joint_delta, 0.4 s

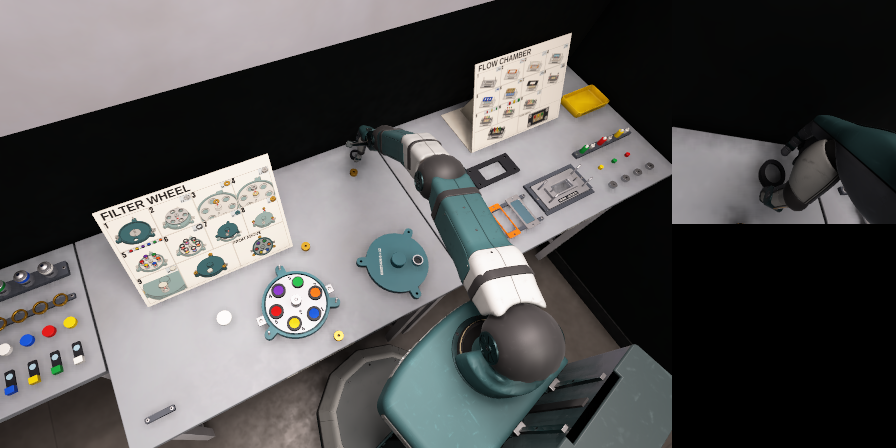R joints 30 93 40 9 17, 715 -352 879, 13 14 -98, 72 -69 0, 34, tips 15 13 124, 15 80 125, 6 44 74. Torso joints 870. Base. Camera 178 338 1943, 31 -37 -88, -65 -75 9

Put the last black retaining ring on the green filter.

R500539447513500491t500506500i500493500m500500500 B500500500
